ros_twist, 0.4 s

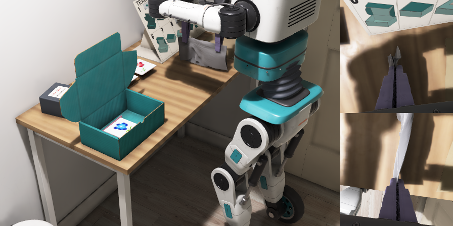R 322 -37 119, 1 0 -100, 20 -98 0, 2. L 483 -2 118, 0 0 -100, 20 -98 0, 2. Base. Camera -884 1458 1106, 58 -58 -57, -71 -71 0

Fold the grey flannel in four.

right_twist: {linear: {x: 0.001, y: -0.005, z: 0.022}, angular: {x: -0.01, y: 0.01, z: 0.03}}
right_gripper: {position: 0.000}
left_twist: {linear: {x: 0.001, y: -0.001, z: 0.021}, angular: {x: 0.00, y: 0.00, z: 0.02}}
left_gripper: {position: 0.000}
cmd_vel: {linear: {x: 0.000, y: 0.000}, angular: {z: 0.000}}
